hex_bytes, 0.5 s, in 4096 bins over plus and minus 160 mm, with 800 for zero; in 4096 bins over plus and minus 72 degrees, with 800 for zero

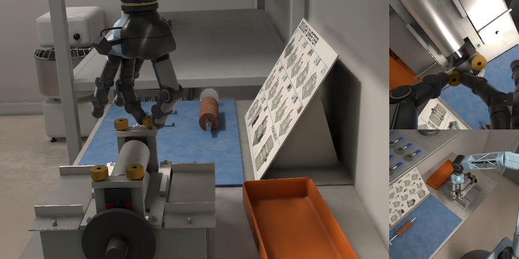R -91 306 913, 1 100 0, -76 0 65, 17, tips 0 -21 175, 30 100 175, 0 19 177, -30 106 171. Camera 503, -1 35 94, 100 4 0

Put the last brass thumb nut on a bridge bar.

7FE8088028037FCDACFD1800800800800800800800800800800800800
